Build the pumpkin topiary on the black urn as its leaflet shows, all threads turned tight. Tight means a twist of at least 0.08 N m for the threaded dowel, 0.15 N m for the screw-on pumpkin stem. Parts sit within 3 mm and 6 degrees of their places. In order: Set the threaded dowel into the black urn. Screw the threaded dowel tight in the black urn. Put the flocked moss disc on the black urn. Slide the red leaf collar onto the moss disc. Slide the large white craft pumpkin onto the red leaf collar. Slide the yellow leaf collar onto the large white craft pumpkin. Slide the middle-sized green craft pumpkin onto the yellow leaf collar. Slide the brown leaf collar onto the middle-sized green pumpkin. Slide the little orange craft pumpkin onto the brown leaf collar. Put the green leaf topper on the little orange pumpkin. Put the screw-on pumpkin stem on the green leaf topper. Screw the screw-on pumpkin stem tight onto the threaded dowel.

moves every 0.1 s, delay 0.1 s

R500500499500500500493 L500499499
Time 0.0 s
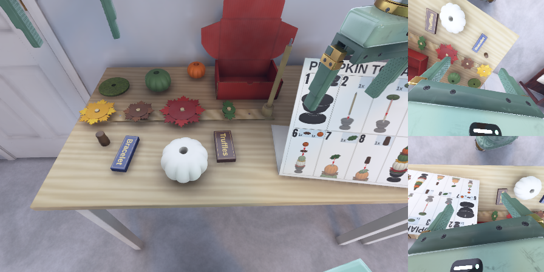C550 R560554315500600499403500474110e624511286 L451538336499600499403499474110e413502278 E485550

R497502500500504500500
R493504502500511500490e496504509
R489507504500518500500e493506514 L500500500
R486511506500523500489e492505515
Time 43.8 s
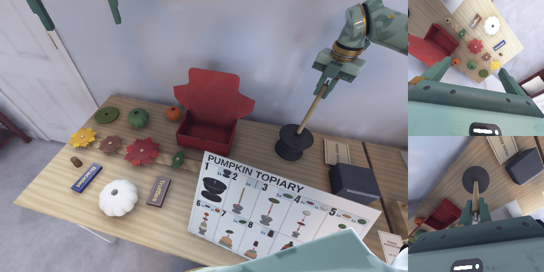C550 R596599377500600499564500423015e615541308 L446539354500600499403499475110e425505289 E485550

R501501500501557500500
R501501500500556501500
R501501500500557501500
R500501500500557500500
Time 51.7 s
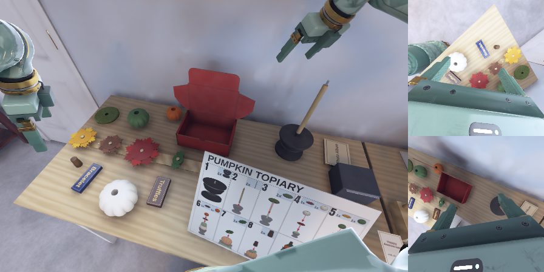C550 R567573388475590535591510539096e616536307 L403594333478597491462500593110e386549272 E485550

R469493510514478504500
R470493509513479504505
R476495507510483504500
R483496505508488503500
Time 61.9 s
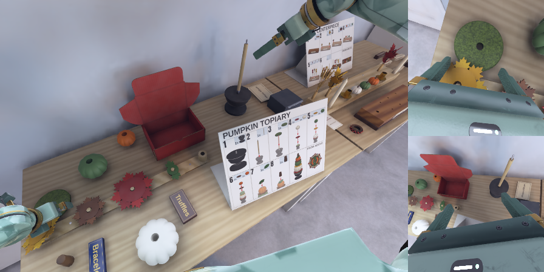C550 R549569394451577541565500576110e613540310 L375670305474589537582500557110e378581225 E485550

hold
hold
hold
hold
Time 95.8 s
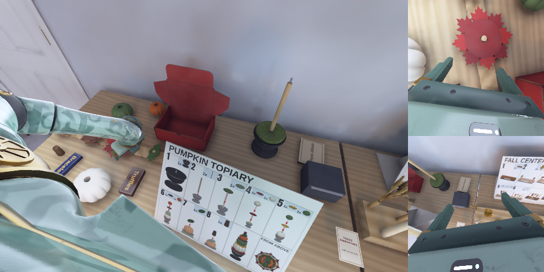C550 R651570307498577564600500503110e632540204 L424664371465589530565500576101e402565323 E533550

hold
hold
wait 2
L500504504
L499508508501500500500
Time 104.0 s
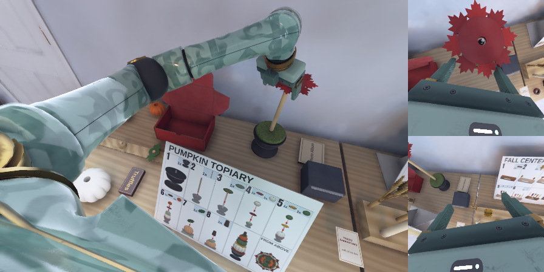C550 R651569307498577564600500503110e632540204 L561591374535588531567500426088e473559342 E533550

L500501500
L500503500
L500504499
L500505499
L500505500
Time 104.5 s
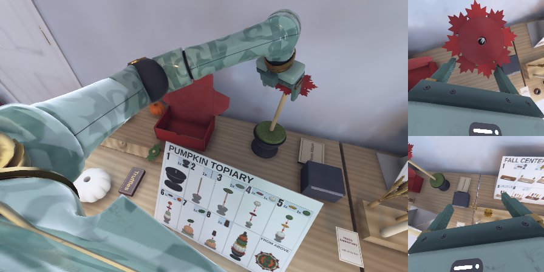C550 R651570307498577564600500503110e632540204 L561592374535588531567500426088e472560342 E533550

L500503500
hold
hold
hold
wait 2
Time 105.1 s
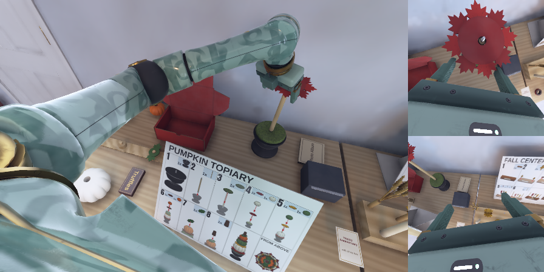C550 R651569307498577564600500503110e632540204 L561594374535588531567500426088e473561341 E533550

L499505500
L500511500
L500520500
L500528500
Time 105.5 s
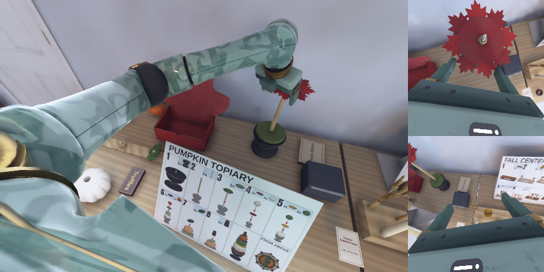C550 R651569307498577564600500503110e632540204 L561599374535588531567500426088e472563341 E533550

L499534500
L499536499
L499537499
L500537500
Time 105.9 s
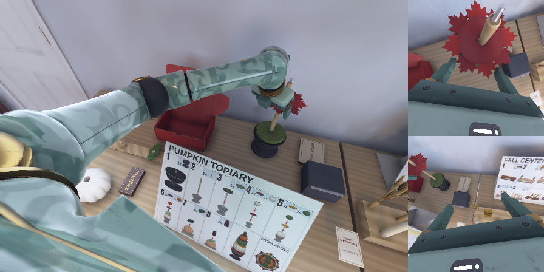C550 R651569307498577564600500503110e632540204 L561612374535589531567500426088e472569339 E533550

L500537500
L500537500
L499537500
L499537500
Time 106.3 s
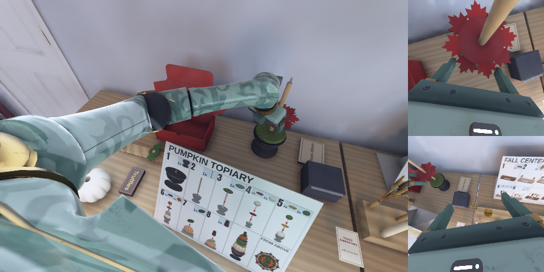C550 R651569307498577564600500503110e632540204 L561629374535588531567500426088e473575335 E533550

L499536500
L500534500
L500527500
L499519500
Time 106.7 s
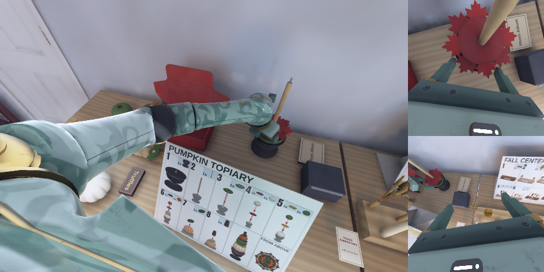C550 R651569307498577564600500503110e632540204 L561646374535588531567500425088e476581330 E533550

L499513500
L500508500
L500504500
hold
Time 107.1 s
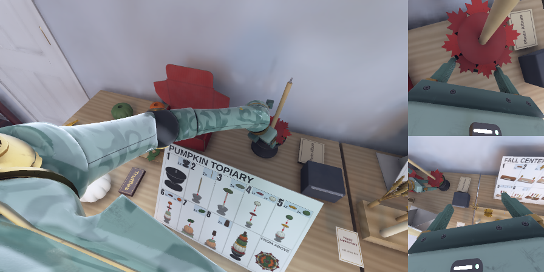C550 R651569307498577564600500503110e632540204 L561650374535588531567500425088e477583329 E533550

hold
L500500500500500500513
hold
hold
hold
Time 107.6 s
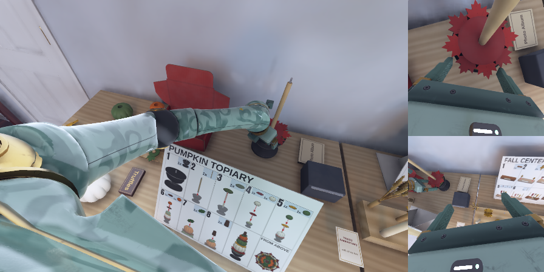C550 R651570307498577564600500503110e632540204 L561650374535588531567500425101e477583329 E533550

hold
L499498500
L497493498
L493483494
L488476491
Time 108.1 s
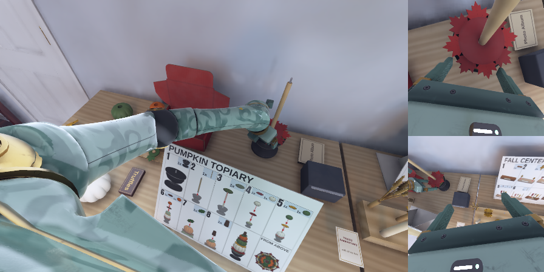C550 R651570307498577564600500503110e632540204 L561649373535588532567500425101e476583330 E533550

L484473491500498500500
L475477497501494500500
L464486506502489500500
L454493514503485499500
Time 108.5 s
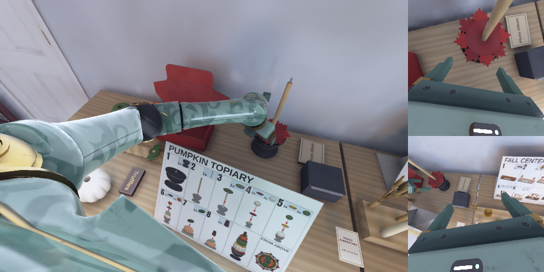C550 R651569307498577564600500503110e632540204 L553638371534588534570501428101e465582333 E533550

L449496517504482499500
L447497518504481500500
L449498518504481500500
L448498518504481499500
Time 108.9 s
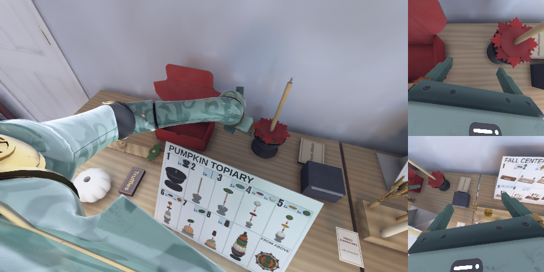C550 R651569307498577564600500503110e632540204 L532636377525585546585503448101e449582334 E533550

L447497517504482499500
L448497517504482500500
L448497517504481500500
L448498517504481499500
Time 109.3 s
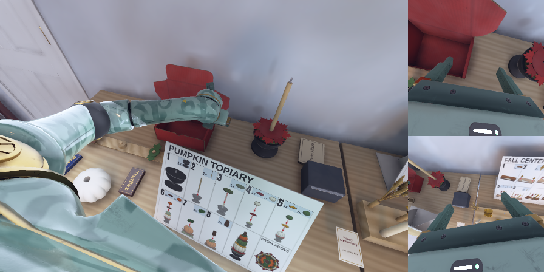C550 R651569307498577564600500503110e632540204 L510635385512582556596504474101e435580333 E533550

L447498516504481499500
L447497516504482500500
L448497516504482500500
L448498514503481499500
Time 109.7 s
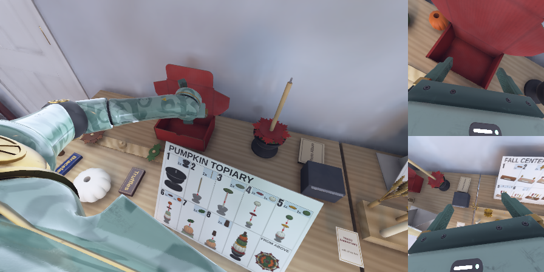C550 R651569307498577564600500503110e632540204 L487634393496578562600504502101e423577331 E533550

L450497512503482499500
L451498507504483500500
L454499500504484500500
L458501491503486500500
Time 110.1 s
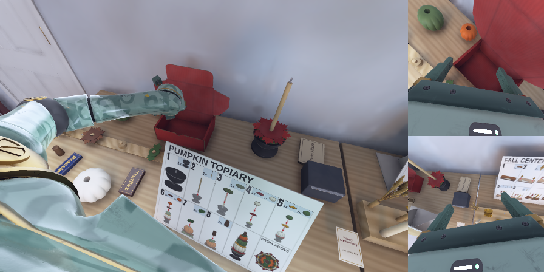C550 R651569307498577564600500503110e632540204 L465633398480575563596501529101e415574328 E533550

L462502484502487501500
L466504476502488501503
L469505468502490501500
L472506462501492501500
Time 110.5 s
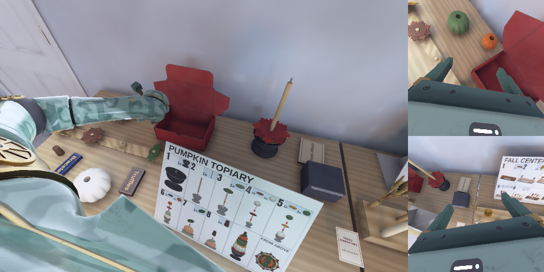C550 R651569307498577564600500503110e632540204 L448634391467572561588500548104e406570324 E533550

L475507457501492501500
L476508453501492501500
L476508453500493502500
L476508453500493502503
